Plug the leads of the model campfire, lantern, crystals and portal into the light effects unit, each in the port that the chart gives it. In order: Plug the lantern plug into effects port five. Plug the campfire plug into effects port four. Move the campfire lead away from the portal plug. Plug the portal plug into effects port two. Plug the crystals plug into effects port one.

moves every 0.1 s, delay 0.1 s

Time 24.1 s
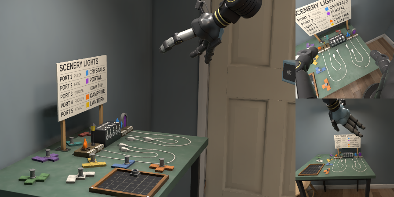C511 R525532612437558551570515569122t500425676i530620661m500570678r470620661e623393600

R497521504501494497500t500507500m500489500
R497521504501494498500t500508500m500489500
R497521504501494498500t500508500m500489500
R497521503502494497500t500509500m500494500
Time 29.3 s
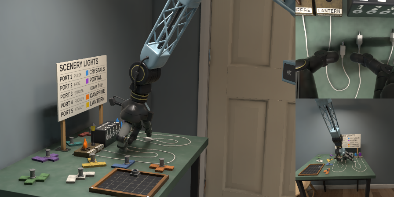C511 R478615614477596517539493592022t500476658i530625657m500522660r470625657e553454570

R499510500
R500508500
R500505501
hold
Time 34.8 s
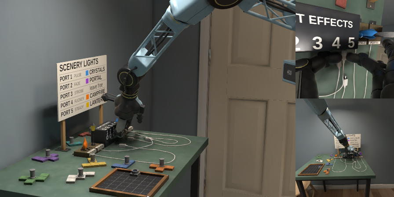C511 R474611650488588546533459585006t500482656i530594676m500512659r470595676e549477558

R492501504t500514492m500476484
Rt500516491m500473482
hold
hold
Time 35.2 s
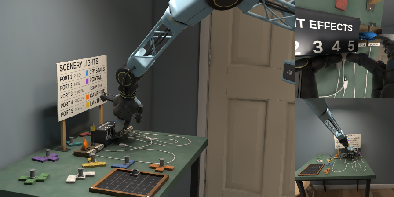C511 R473611651488588546533459585006t500482656i530595676m500512659r470595677e548478559

R498500501
R501499500
hold
hold
Rt500512493m500479487
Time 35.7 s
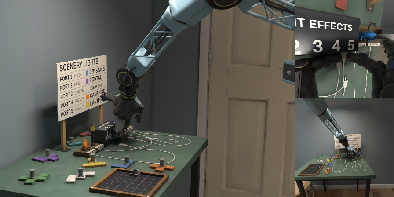C511 R474611651488588546533459585006t500482657i530594676m500512660r470595677e548477559

R499500501t500504498m500492496
Rt500499500m500499500
R499499500m500501500
Rt500499500
R499498499
R500492496499500500500t500497500m500502500
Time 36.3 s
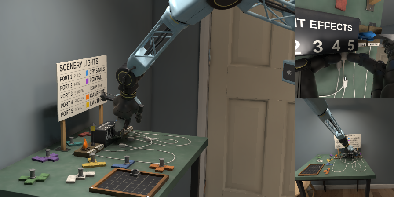C511 R473611651488588546533459585010t500480657i530594676m500514660r470595677e548477558

R501486492497500501500t500493500i500507497m500508499r500510495
R505486483494499502500i500519489m500509500r500517491
R509490475491499503500t500497501i500524485m500506500r500517490
R511496467488498504500t500501501i500519487r500515490e509455524
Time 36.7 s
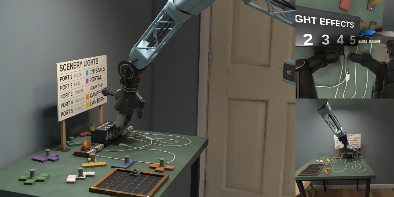C511 R475606645486590541533466588023t500475657i530606671m500521660r470607671e551470560

R514503464487498504500i500513490r500511492e506454535
R514506465487498504500i500507494r500511491e504459539
R512505468488498504500i500505496e503466541
R508503475490499503500r500504496e501475538
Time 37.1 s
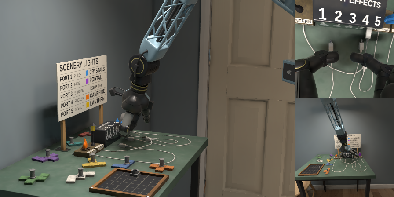C511 R481607628478595522532486594022t500476658i530623658m500522660r470621661e554449575

R506502484493499502500r500505496e500483529
R503501492496499501500e500491518
R501501498498500500500e499497509
Rr500501499e499499504
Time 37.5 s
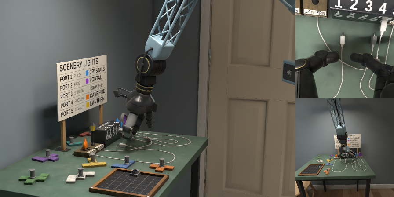C511 R482608623476596516531493595022t500476658i530624657m500522660r470625657e554444583

hold
hold
hold
R494505503
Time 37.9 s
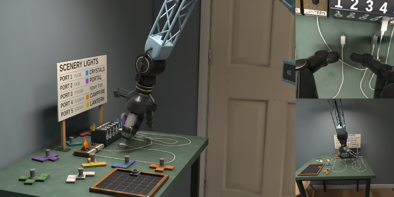C511 R482608623476596515531493595022t500476658i530624657m500522660r470625657e554444583

R488511506
R486516507
R487516505
R493514503499500501500
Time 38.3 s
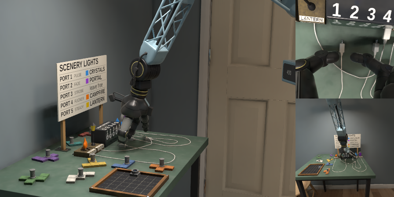C511 R477613625476596515531493595022t500476658i530624657m500522660r470625657e551449584

R497512501
R499510501
R500509500
hold
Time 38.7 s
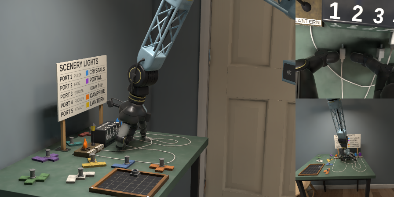C511 R476618625476596514531494595021t500477657i530624657m500522660r470624657e547454588

R501503500t500499501
R501503500
hold
Rt500500502m500498500
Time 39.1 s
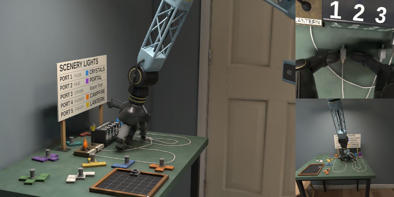C511 R476618625475596514532494595021t500477657i530624657m500522660r470624657e547453589

Rt500503501m500495500
hold
Rt500503501m500495500
Rt500503501m500495500
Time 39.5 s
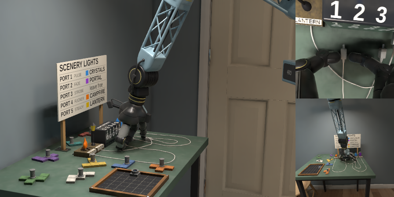C511 R476618625475596514532495595014t500480657i530624657m500517660r470624657e547453589

Rm500495500
Rt500503501m500495500
Rt500501500m500495498
Rt500509496i500494505m500484491r500495504
Rt500515492i500493506m500475483r500493506
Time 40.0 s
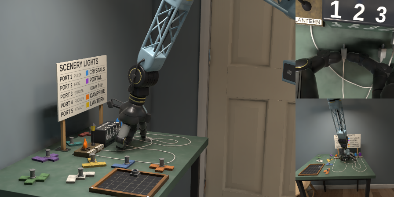C511 R476619625475596514532494595008t500481657i530624658m500513660r470624658e547453589

R501501501t500517491i500493506m500473481r500493506
R501494503i500492506r500492506
R502485505501500500500t500517491i500492506r500492506
R503477507502500499500t500515492i500492506m500475484r500492506
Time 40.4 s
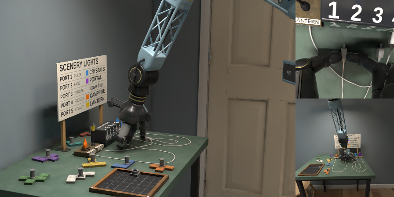C511 R476616627476596515531494595006t500482657i530614666m500512660r470615665e548452587

R505476509505500498500t500512494i500492505m500479487r500492505
R505485509509501497500t500509496i500492505m500484491r500492505
R506495509512501495500t500510495i500492505m500482490r500492505
R505500509514501494500t500512494i500492504m500480488r500492505
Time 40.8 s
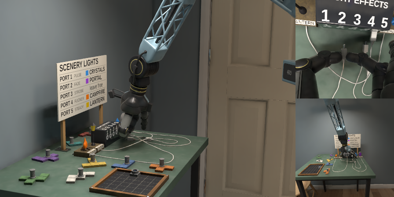C511 R479609631480595525531482593006t500482657i530605672m500512660r470606671e553454571

R505501510515501495500t500513493i500495503m500477485r500492505
R505502510515501495500t500515492m500475483r500494503e509544448
R504502510515501495500t500517491i500497501m500472481r500497501
R505502510515501495500i500499500
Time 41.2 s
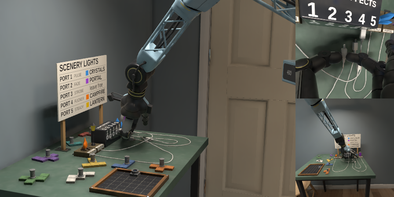C511 R481609636487590542531463588006t500483657i530600675m500512660r470598675e555467555

R505502509514501495500i500499500r500498500e512551459
R504502507511500496500t500516490i500498501r500497501e510543469
R502501505508500498500
Rt500515491i500497501m500474482r500498501
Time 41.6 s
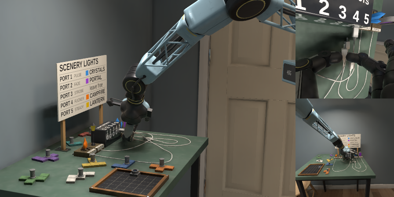C511 R483610640492581558528446579006t500483657i530597676m500512660r470595676e560488538

Rt500512494i500496501m500479487r500496502
R500500501501500499500t500508496i500495502m500484491r500494502
Rt500507496m500486492r500497501
Ri500499500r500501500
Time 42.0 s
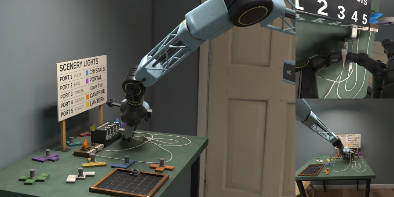C511 R483610640493580560528444578006t500482657i530592678m500512660r470590678e560490537

R500500501i500501499r500503499
R494502503500501501500
R488504505500502502500
R486504506i500502500r500501499
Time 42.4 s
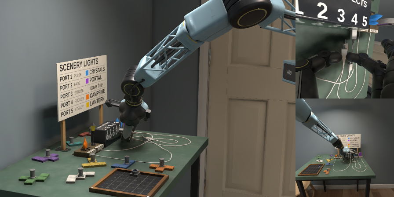C511 R480611641493580560530444578007t500482657i530593677m500512660r470593677e559492538

R487501505500500501500
R488500504
R490500504
R492500504
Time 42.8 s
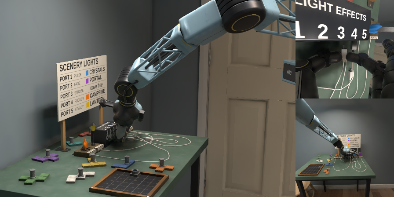C511 R475611643493580560530445577007t500482657i530594677m500512660r470594676e556494540

R494500503e499507500
R496500502e500510498
R495500501t500509496i500500499m500483490r500501500e501509497
R494500502t500511495m500481488
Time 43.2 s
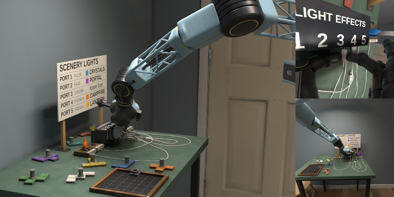C511 R473611644493580560531445578007t500482657i530594677m500512660r470594676e556498540

R493501503t500513494m500478486
R493501503t500514492i500501500m500476484
R492501504t500516491m500474482
R494501503m500473481
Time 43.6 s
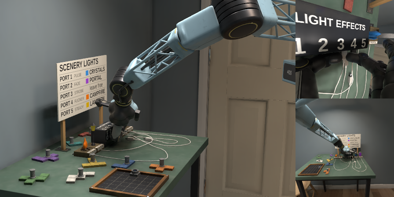C511 R471611644492580560530445578006t500483656i530595676m500512660r470595676e555499541

Rt500516491
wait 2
R499500501
R501499499
hold
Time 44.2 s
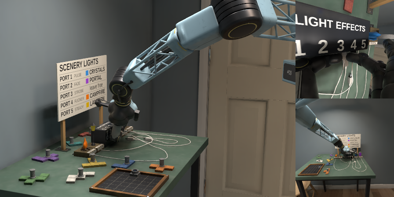C511 R471611644492580560530445578006t500483657i530595676m500512660r470595676e555498541

Rt500515491i500499500m500474483r500499500
Rt500512493i500496501m500479487r500496502
Rt500509496i500494502m500484491r500494502
Rt500505498i500498501m500490495r500497501
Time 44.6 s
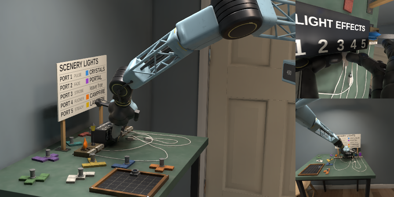C511 R472611644492580560530445578006t500483657i530592677m500512660r470593677e555498541

Rt500502499i500502500m500496498r500501499
Rt500500499i500504499m500499500r500504498
R499500500t500499500m500500499
Rm500500499
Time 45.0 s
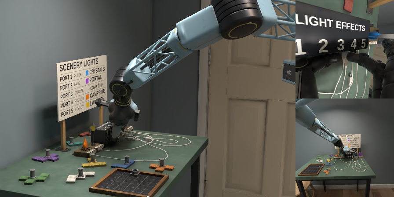C511 R471611644492580560531445578010t500481657i530594677m500514661r470593676e555498541

Rt500499499m500500499r500501500
R500498499t500497499m500502499
R500492495498500501500t500492500i500510495m500508499r500510496
R501486491496499501500i500517491m500509500r500516491
R507486493492499502500t500496501i500521487m500506500r500517491
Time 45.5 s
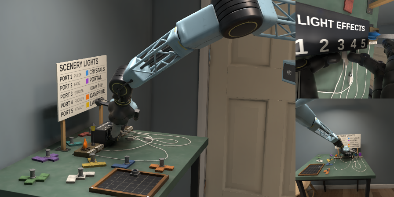C511 R471609643491581558531446579018t500477657i530598675m500519660r470599674e556493541

R512491497489498504500t500500501i500519487m500501500r500516490
R517497503486498504500t500502501i500514489m500499500r500513491e495444531
R520501506485498504500i500509492r500511491e492444543
R520503507485498505500i500505496r500508493e492444552
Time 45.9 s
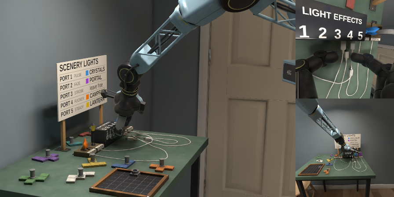C511 R476606641487588546531460586024t500475657i530619662m500522660r470616664e555477548

R520503507485498505500i500503498e492446560
R519502506486498504500i500502499e493452564
R517502506487498503500e495460565
R514503505489498503500e497468562
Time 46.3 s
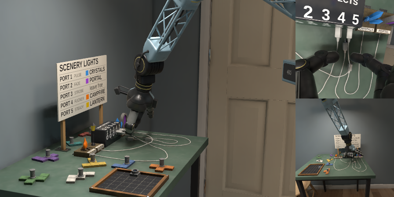C511 R485608644478595524530483594022t500476658i530625657m500522660r470624657e552451578

R510502504492499502500e499474557
R506500503495499501500e501483540
Re501493518
R500500499
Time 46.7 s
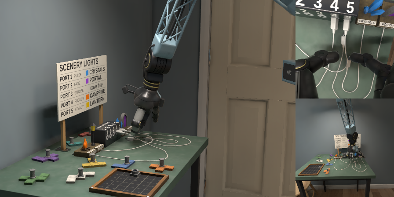C511 R489608645475596515528492596022t500476658i530625657m500522660r470624657e552443594

R499500499499500500500
hold
Rm500501500
R496503500500499500500t500496500m500504500
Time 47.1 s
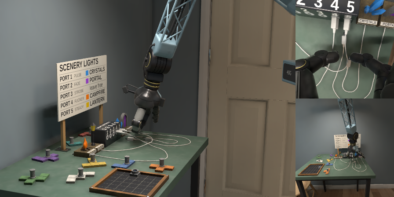C511 R489608645475596514528494596022t500476658i530625657m500522660r470624657e552443596

R488507500500497500500t500493500m500507500
R484512500500496500500t500490500m500509500
R483515499500496500500
R488516499500497500500
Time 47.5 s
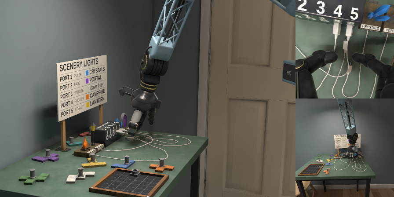C511 R484612644475596513524494597036t500469658i530625657m500529660r470624657e548449596

R494514499t500498500e492512503
R498510495e496508498
R497504488t500499500e499504492
R496501483e501503486
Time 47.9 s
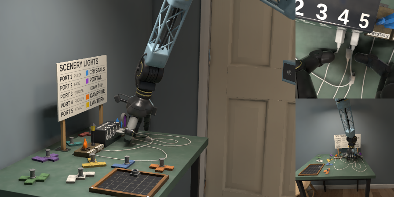C511 R481617644475596512522494597042t500466658i530625657m500532660r470624657e546452596

R496500482e502503483
R497500483e503503482
R496499483e503503483
R496499483e503503483
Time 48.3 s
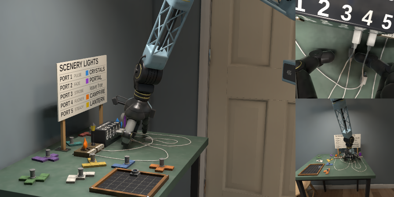C511 R479617635474596512522494597042t500466657i530625657m500532660r470624657e547454587

R496500483e503504483
R497498488e503501488
R500494499e503497496
R503492513m500499500e501493509
